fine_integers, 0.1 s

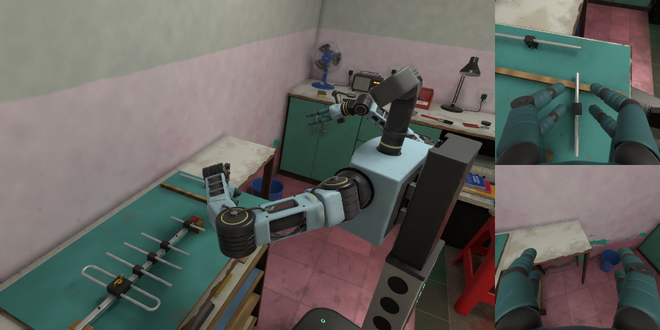R 503 -403 290, 87 0 -50, 0 -100 0, 112, tips 19 -66 131, 19 66 131, -19 66 131, -19 -66 131. L 506 178 96, 27 -56 -78, -90 -44 1, 34, tips 19 25 131, 19 -25 131, -19 -25 131, -19 26 131. Base. Camera -201 963 804, 55 -69 -47, -75 -65 9
50252,-40281,29018,27157,47,15746,11170,1858,-6599,13110,1857,6587,13114,-1857,6586,13115,-1857,-6585,13115,50648,17791,9593,22702,-14059,7912,3446,1858,2528,13101,1857,-2538,13102,-1857,-2522,13085,-1857,2554,13062,0,0,0

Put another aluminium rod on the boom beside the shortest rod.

50259,-40260,29019,27156,48,15755,11170,1858,-6583,13117,1857,6567,13123,-1857,6567,13123,-1857,-6567,13123,50637,17750,9042,22703,-14050,7932,3444,1858,2518,13099,1857,-2619,13096,-1857,-2580,13079,-1857,2569,13060,-4,-15,1
